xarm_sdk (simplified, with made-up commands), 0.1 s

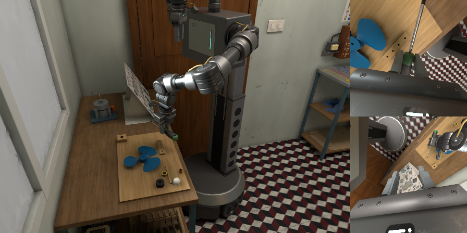R 312 46 532, 0 0 -100, 82 58 0, 48. L 471 131 103, -1 -15 -99, -98 -18 4, 26. Base. Camera 1038 1063 842, -48 -71 -52, -82 57 -2
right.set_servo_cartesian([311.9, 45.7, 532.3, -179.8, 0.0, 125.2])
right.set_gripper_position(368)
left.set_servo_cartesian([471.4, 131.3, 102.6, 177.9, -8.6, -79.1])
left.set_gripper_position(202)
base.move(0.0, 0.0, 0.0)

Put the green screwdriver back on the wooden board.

right.set_servo_cartesian([311.8, 45.6, 532.4, -179.8, 0.0, 125.1])
left.set_servo_cartesian([465.8, 141.8, 87.5, 180.0, -4.6, -94.3])
left.set_gripper_position(127)
base.move(0.1, 0.0, 0.0)
